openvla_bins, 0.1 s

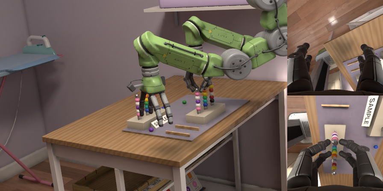R 229 -32 1993, 11 96 27, -83 -6 55, 20, tips 18 -18 146, 18 18 146, -18 18 147, -18 -18 146. L 41 73 1661, 11 96 27, -43 -20 88, 126, tips 18 74 147, 18 -74 147, -18 -74 147, -18 74 147. Base. Camera 676, -11 -96 -27

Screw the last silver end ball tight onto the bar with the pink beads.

125 127 129 124 89 117 41 128 128 128 128 128 128 128 128 128 128 128 128 128 128 128 128 128 128 255 128 128 128 128 128 128 128 128 128 128 128 128 128 128 128
